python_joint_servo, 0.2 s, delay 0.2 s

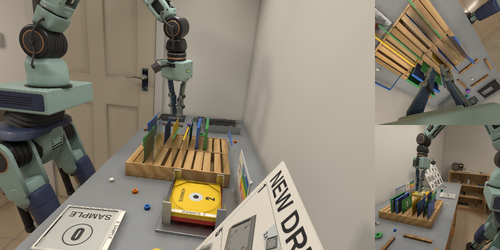R joints -2 26 -1 111 16 42 -73, 490 57 983, 2 17 -98, -89 46 6, 17. Torso joints 411. Base. Camera 628 -742 1178, -11 95 -29, 99 14 7
arm.servo_j([-0.034, 0.462, -0.019, 1.935, 0.271, 0.736, -1.274])
arm.gripper.move(0.017)
torso.move(0.411)
base.move(0.000, 0.000, 0.000)

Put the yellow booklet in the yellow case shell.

arm.servo_j([-0.221, 0.487, -0.022, 1.917, 0.034, 0.734, -1.394])
torso.move(0.410)
